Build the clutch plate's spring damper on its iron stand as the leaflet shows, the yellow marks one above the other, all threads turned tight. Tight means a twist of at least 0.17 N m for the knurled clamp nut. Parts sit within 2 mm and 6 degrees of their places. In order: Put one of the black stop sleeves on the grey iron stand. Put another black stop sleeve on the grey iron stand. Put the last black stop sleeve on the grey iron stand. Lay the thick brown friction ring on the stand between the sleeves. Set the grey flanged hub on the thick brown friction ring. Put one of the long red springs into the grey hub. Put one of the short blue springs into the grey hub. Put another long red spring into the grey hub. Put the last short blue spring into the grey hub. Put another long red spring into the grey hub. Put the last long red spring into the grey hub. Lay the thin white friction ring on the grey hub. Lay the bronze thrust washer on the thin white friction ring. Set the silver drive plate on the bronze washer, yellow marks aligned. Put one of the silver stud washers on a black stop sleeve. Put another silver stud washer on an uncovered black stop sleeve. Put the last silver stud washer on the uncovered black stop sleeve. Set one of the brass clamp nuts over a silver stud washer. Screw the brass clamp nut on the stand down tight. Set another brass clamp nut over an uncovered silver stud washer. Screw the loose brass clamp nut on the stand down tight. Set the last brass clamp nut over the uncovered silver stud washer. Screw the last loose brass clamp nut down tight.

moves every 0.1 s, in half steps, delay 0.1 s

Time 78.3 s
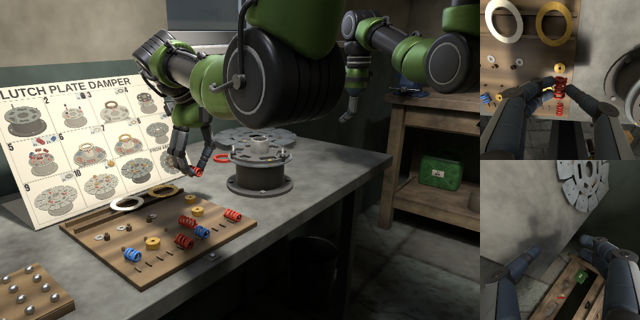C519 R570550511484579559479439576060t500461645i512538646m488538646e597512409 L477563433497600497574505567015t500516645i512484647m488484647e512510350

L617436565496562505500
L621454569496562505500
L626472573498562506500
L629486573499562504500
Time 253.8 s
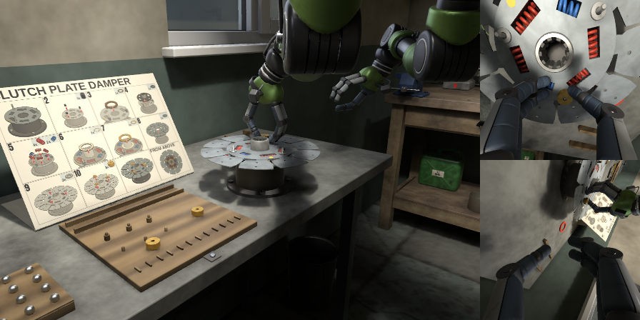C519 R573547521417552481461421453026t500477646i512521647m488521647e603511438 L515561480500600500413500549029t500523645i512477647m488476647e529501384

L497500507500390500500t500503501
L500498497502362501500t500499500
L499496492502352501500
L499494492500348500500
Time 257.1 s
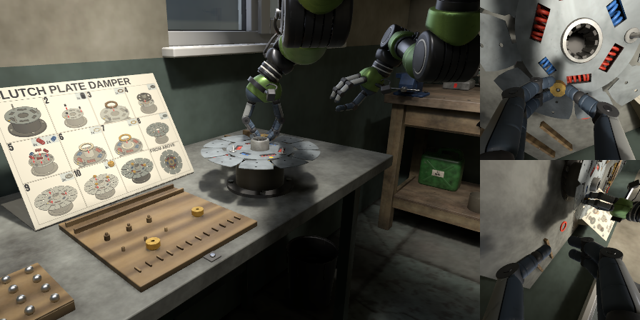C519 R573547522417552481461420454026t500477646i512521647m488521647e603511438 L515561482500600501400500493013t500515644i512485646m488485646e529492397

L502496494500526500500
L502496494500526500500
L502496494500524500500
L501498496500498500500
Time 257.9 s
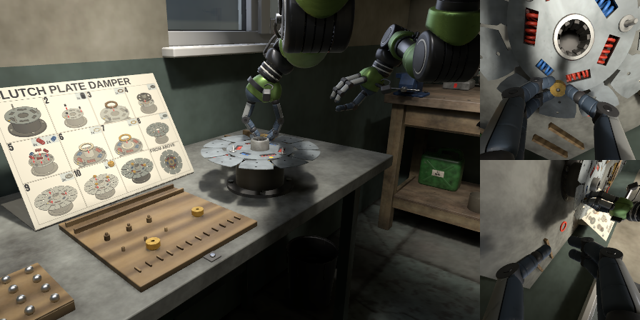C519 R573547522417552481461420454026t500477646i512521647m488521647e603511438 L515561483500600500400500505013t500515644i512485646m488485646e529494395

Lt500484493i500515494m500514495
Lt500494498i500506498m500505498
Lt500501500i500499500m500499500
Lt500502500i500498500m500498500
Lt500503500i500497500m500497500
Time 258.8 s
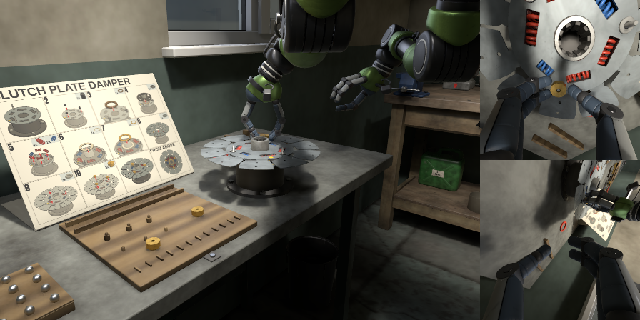C519 R573547522417552481461420454026t500477646i512521647m488521647e603511438 L515561482500600500400500505028t500522645i512478647m488478647e529494395

Lm500499500
L500494497
L500474497t500501501
L498452493
L482448465500492500500
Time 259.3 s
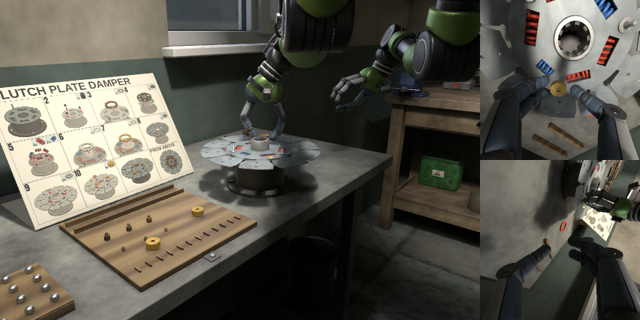C519 R573547522417552481461420454026t500477646i512521647m488521647e603511438 L515560482500600500400500505033t500525645i512475647m488475647e529494395

L461460428500482500500
L442478393500474500500
L433490375500470500500
L428496369500468500500
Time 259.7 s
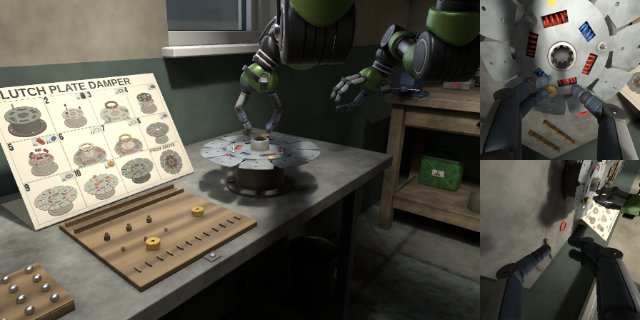C519 R573547522416552481461420454026t500477646i512521647m488521647e603511438 L510553474500600501400500498033t500526646i512475647m488475647e527499388

L427498367500468500500
L428504369500466500500
L428512369497468500500
L430522370497468500500
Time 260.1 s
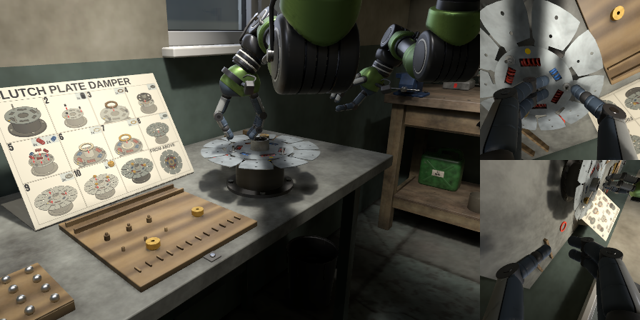C519 R573547522416552481461420454026t500477646i512521647m488521647e603511438 L499553454500600501402501480033t500526646i512475647m488475647e524507371

L430532370497468500500
L432540371500468500500
L432546374500466500500
L432548374499468502500
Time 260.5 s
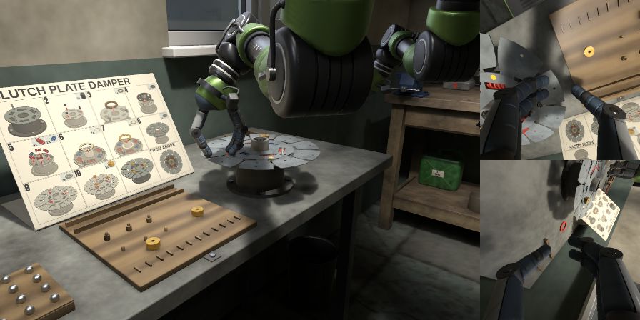C519 R573547522416552481461420454026t500477646i512521647m488521647e603511438 L487558434500600501407501463033t500526646i512475647m488475647e523511356

L433550375499468502500
L432550374499468502500
L433550375499468502500
L433548375499466502500
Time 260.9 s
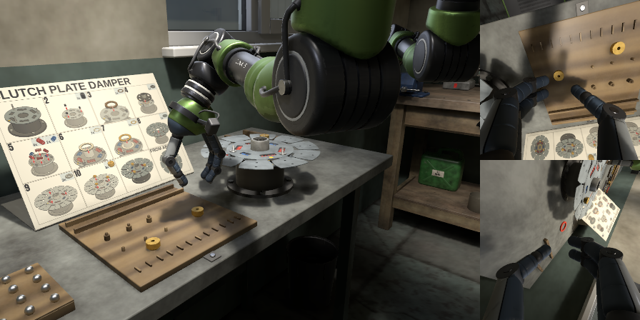C519 R573547522416552481461420454026t500477646i512521647m488521647e603511438 L476566414500600500415501447033t500526646i512475647m488475647e525512343

L434548378499468502500
L441544391500472500500
L453536411500478500500
L469524439499484502500
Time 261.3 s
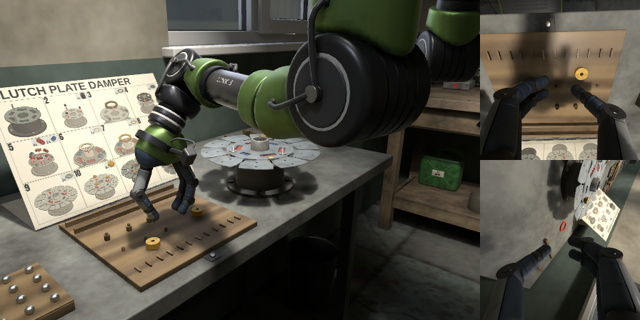C519 R573547522416552481461420454026t500477646i512521647m488521647e603511438 L466573395501600500426501433033t500526646i512475647m488476647e529512336

L483514466
L492506484499496502500
hold
hold
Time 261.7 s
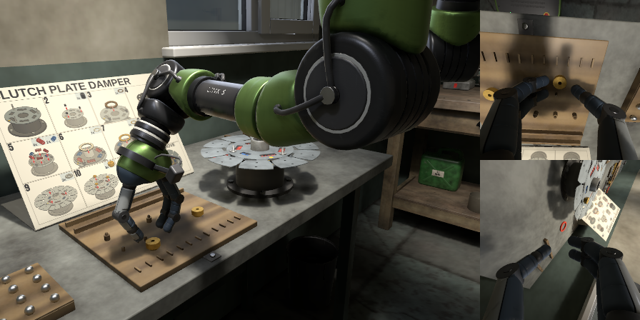C519 R573547522417552481461420454026t500477646i512521647m488521647e603511438 L462577388500600500431500428033t500526646i512475647m488476647e530512335

hold
hold
hold
L501500498
L503500500
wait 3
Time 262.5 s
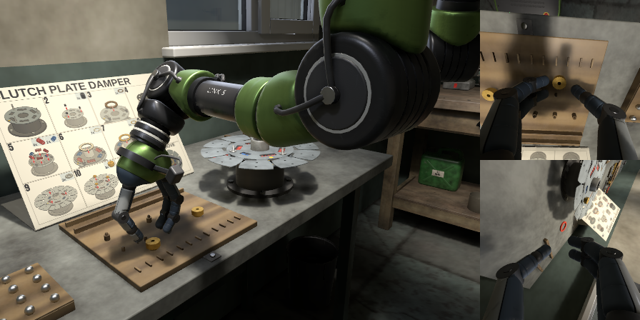C519 R573547522417552481461420454026t500477646i512521647m488521647e603511438 L462577388500600500431500428033t500526646i512475647m488476647e530512335

L498518499
L498534499
L498536499
L501526498
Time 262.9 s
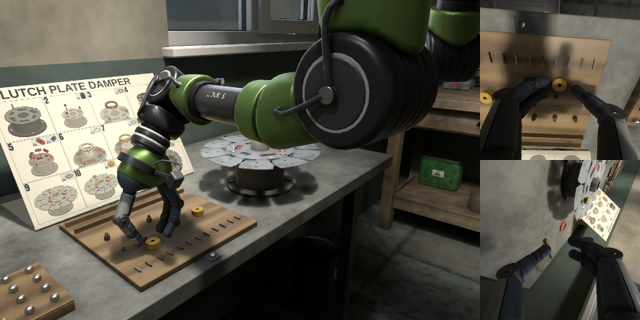C519 R573547522417552481461420454026t500477646i512521647m488521647e603511438 L462580388500600500431500428033t500526646i512475647m488476647e530512336

hold
L501504498
hold
hold
Lt500494500i500505500m500505500
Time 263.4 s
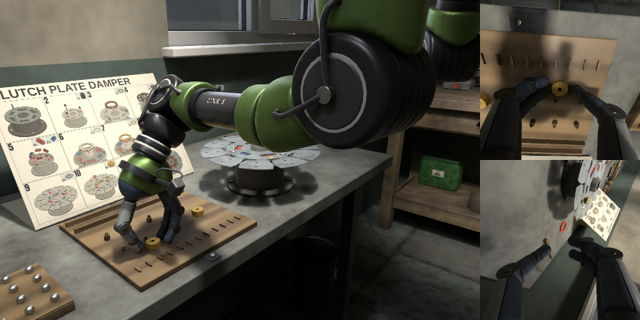C519 R573547522417552481461420454026t500477646i512521647m488521647e603511438 L462582388500600500431500428033t500526646i512475647m488476647e530512336

hold
Lt500494500i500505500m500505500
Lt500494500i500505500m500505500
Lt500494500i500505500m500505500
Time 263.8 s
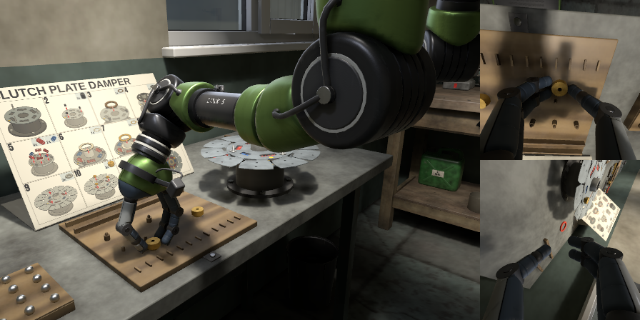C519 R573547522417552481461420454026t500477646i512521647m488521647e603511438 L462582388500600500431500428022t500520646i512480647m488480647e530512336

Lt500494500i500505500m500505500
Lt500498499i500501500m500501500
Lt500494497i500504498m500504498
Lt500489495i500508497m500508497
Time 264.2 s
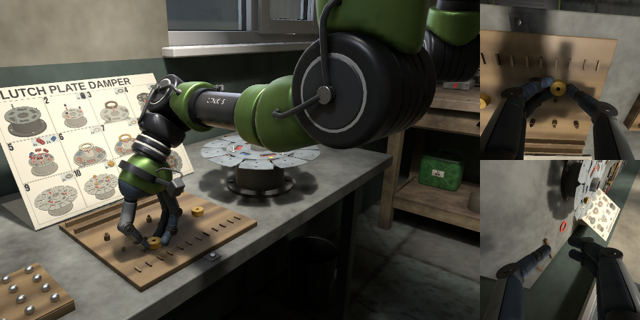C519 R573547522417552481461420454026t500477646i512521647m488521647e603511438 L462582388500600500431500428017t500517646i512482647m488483647e530512336

Lt500486494i500511496m500510496
L503486500t500488495
L508460506i500511496m500510496
L526440526500508500500
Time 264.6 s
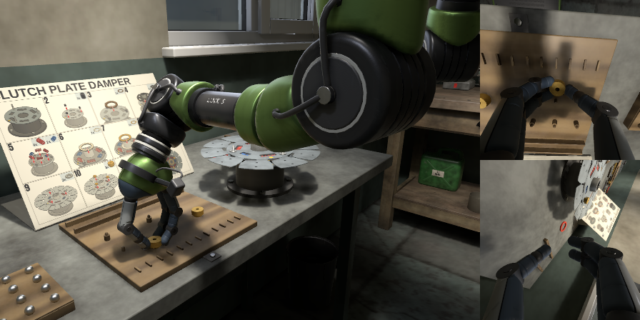C519 R573547522417552481461420454026t500477646i512521647m488521647e603511438 L462581388500600500431500428014t500514645i512483647m488484646e530512336

L550434553502518501500
L574438577500528500500
L587446590500532500500
L592448596500534500500
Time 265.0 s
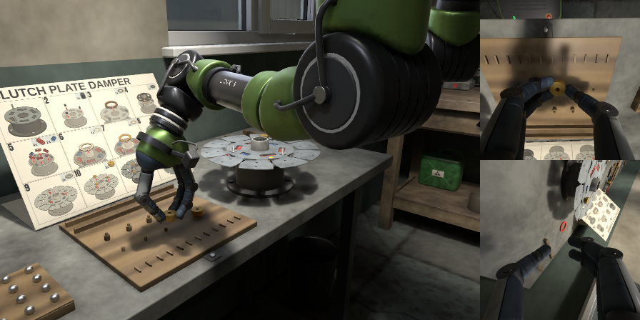C519 R573547522417552481461420454026t500477646i512521647m488521647e603511438 L470572396499600500424500435014t500514645i512483647m488484646e530512335

L593450598501534498500
L593450598501532498500
L593450598501530498500
L593452598501530498500
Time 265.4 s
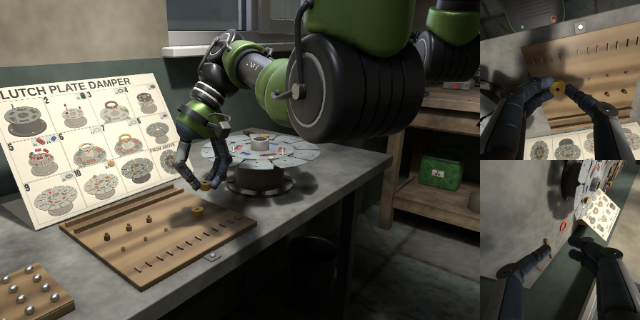C519 R573547522417552481461420454026t500477646i512521647m488521647e603511438 L484564412499600500414499450014t500514645i512483647m488484646e527512338

L594452601501528498500
L594454601501526498500
L595458599501524498500
L595466599501522498500
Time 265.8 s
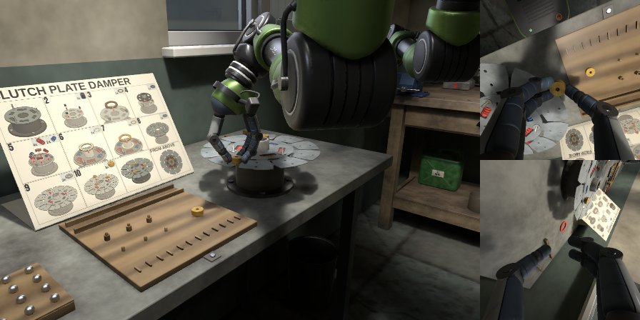C519 R573547522417552481461420454026t500477646i512521647m488521647e603511438 L499556428499600500407499464014t500514645i512483647m488484646e526512348

L597474600501522498500
L597484600501520498500
L595492599501518498500
L581504585501514498500
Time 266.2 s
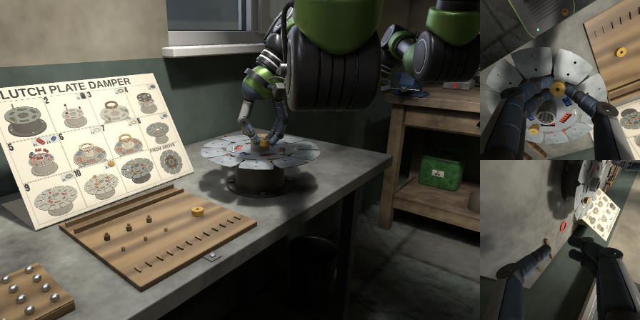C519 R573547522417552481461420454026t500477646i512521647m488521647e603511438 L514553445499600500403499475014t500514645i512483647m488484646e527509362

L561514561
L535518536
L517516514
hold
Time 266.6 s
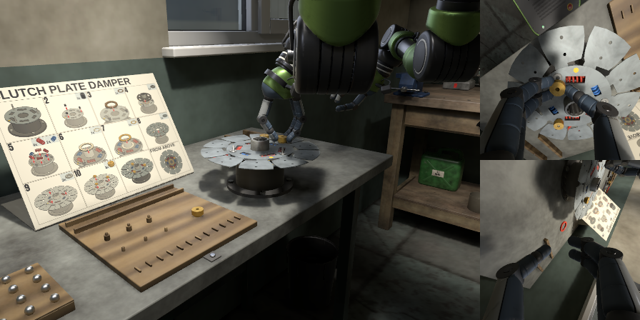C519 R573547522417552481461420454026t500477646i512521647m488521647e603511438 L524555455500600500402500480014t500514645i512483647m488484646e531506372

L501504498
hold
hold
hold
hold
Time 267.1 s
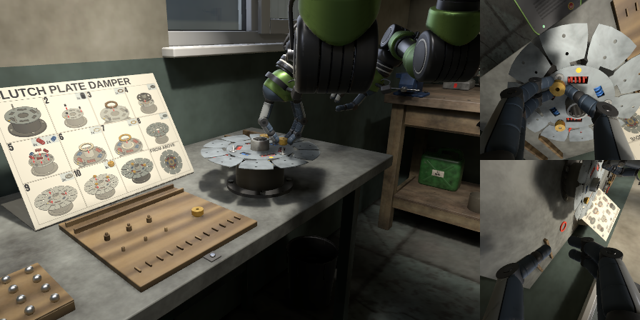C519 R573547522417552481461420454026t500477646i512521647m488521647e603511438 L524556455500600500402500480014t500514645i512483647m488484646e531506373

Lt500490496i500512495
hold
hold
hold
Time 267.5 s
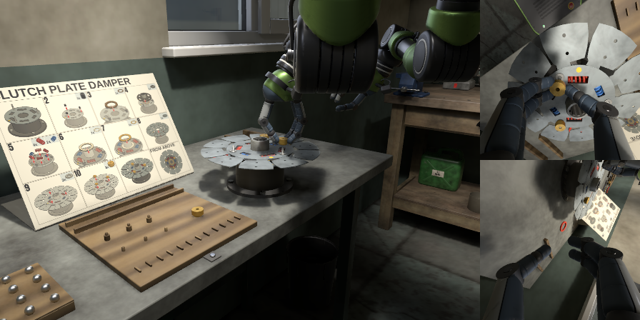C519 R573547522417552481461420454026t500477646i512521647m488521647e603511438 L524556455500600500402500480014t500515645i512484646m488484646e531506373

hold
L499498492
L499500489
L498502486
L499506489
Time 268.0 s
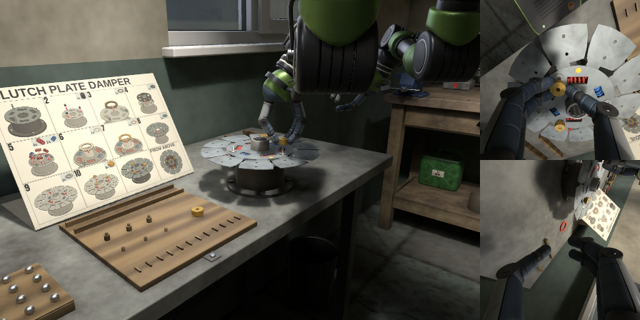C519 R573547522417552481461420454026t500477646i512521647m488521647e603511438 L524556455500600500402500480014t500515645i512484646m488484646e531506372

L499510492
L500510497
L500512497
L500510497
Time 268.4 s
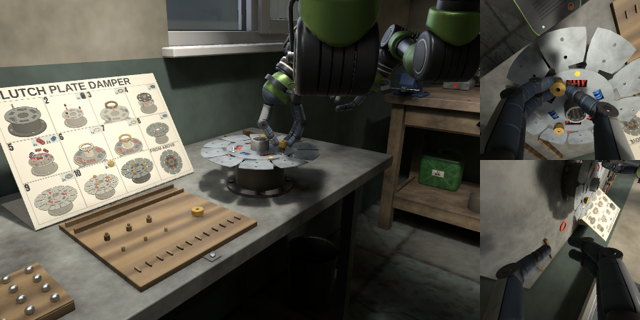C519 R573547522417552481461420454026t500477646i512521647m488521647e603511438 L524557454500600500402500480014t500515645i512484646m488484646e531506371

L500512497
L500512497
L500510497500522500500
L500504497500556500500
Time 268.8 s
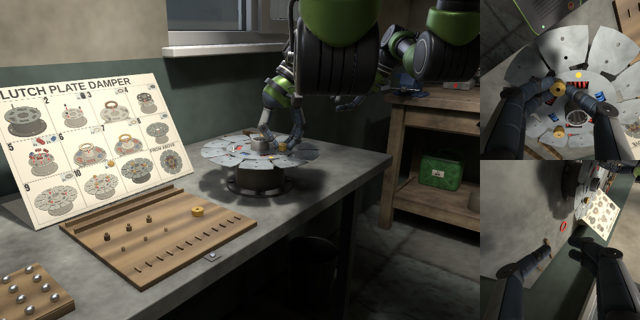C519 R573547522417552481461420454026t500477646i512521647m488521647e603511438 L524559454500600500402500480014t500515645i512484646m488484646e531506371

L500502497500588500500
L498500499500606500500
L498500499502612501500
L498500499502614501500
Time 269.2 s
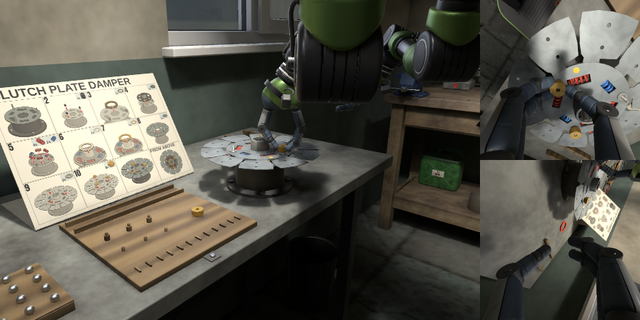C519 R573547522416552481461420454026t500477646i512521647m488521647e603511438 L524560454501600500401501517014t500515645i512484646m488484646e530508365

L498500499502616501500
L498498499502616501500
L498498499502594501500
L497498498503560502500
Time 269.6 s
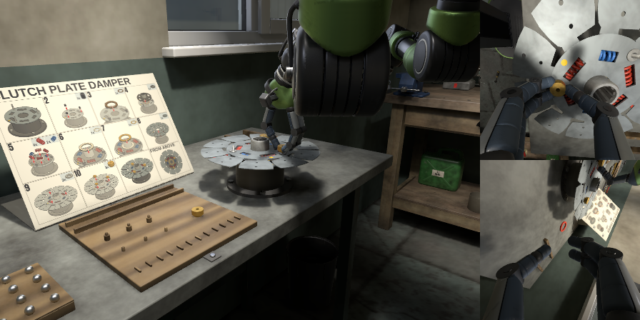C519 R573547522416552481461420454026t500477646i512521647m488521647e603511438 L524560455501600499430501571014t500515645i512484646m488484646e528511356

hold
hold
L500498497500494500500
L500498497498492499500
